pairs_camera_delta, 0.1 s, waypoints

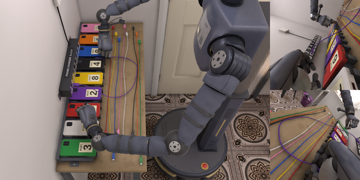R -156 -192 1485, -13 60 79, 23 79 -57, 6, tips 18 32 106, 18 62 108, 7 44 74, -10 40 66, -21 39 60. L -247 109 1225, -63 1 78, -5 100 -5, 1, tips 17 -35 106, 18 -58 108, 6 -43 74, -10 -40 66, -21 -39 59. Base. Camera 1144, 0 -58 -82

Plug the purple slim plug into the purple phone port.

R: position x=+2 y=+14 z=+21 rotation rx=-0.9 ry=-5.0 rz=+0.0 grip=-1 thumb thumb_x=+0 thumb_y=+0 thumb_z=+0 index index_x=+0 index_y=+1 index_z=+0 middle middle_x=+0 middle_y=+0 middle_z=+0 ring ring_x=+0 ring_y=+0 ring_z=+0 little little_x=+0 little_y=+0 little_z=+0 | L: position x=+0 y=+1 z=+0 rotation rx=+0.0 ry=-0.2 rz=+0.1 grip=-1 thumb thumb_x=+0 thumb_y=+0 thumb_z=+0 index index_x=+0 index_y=+0 index_z=+0 middle middle_x=+0 middle_y=+0 middle_z=+0 ring ring_x=+0 ring_y=+0 ring_z=+0 little little_x=+0 little_y=+0 little_z=+0 | base forward=+0 left=+0 turn_left=+0.0
